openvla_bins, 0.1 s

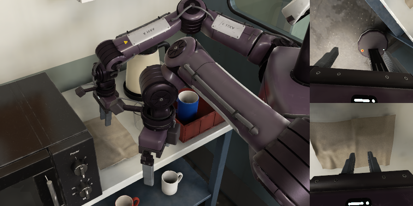R -178 59 1169, -9 79 61, -52 -55 65, 30. L 6 130 741, 0 77 64, 32 -60 73, 110. Camera 866, 1 -77 -64

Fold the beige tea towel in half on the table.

119 124 138 129 128 130 69 128 128 128 128 128 128 255
